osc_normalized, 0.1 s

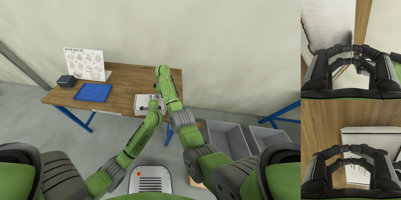R 648 -75 110, 14 0 -99, -99 0 -14, 0, tips 18 -8 130, 18 5 130, -18 7 130, -18 -6 130. L 575 -21 123, 87 0 -50, 50 0 87, 0, tips 19 7 130, 18 -4 130, -18 -5 130, -18 7 131. Base. Head 0 52. Camera 109 0 731, 61 0 -79, 0 -100 0

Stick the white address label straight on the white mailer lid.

[-0.005, 0.098, -0.045, 0.000, 0.000, 0.000, 1.00, 0.000, 0.000, 0.000, 0.000, 0.000, 0.000, 0.000, 0.000, 0.000, 0.000, 0.000, 0.000, -0.001, 0.003, -0.002, 0.000, 0.000, 0.000, 1.00, 0.000, 0.000, 0.000, 0.000, 0.000, 0.000, 0.000, 0.000, 0.000, 0.003, -0.004, -0.006, 0.000, 0.000, 0.000, 0.000, 0.000]
